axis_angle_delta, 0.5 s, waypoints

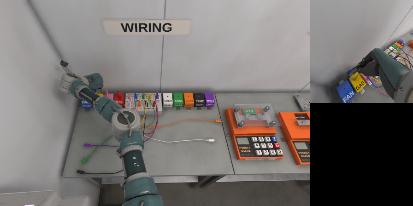R 729 125 157, 35 22 -91, 54 -84 1, 0, tips 13 40 125, 23 45 124, 6 51 126, -10 42 56, -22 41 51. Base. Camera 114 -176 910, 54 -2 -84, -2 -100 1

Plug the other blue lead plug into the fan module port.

position: -1.7 0.7 3.1; rotation: -0.60 0.79 0.11 0.3; thumb: 0.3 1.8 -0.6; index: -0.2 -0.5 -0.2; middle: 0.0 -0.9 -0.4; ring: 0.0 0.2 -0.1; little: 0.0 0.0 0.0
base: 0.0 0.0 0.0
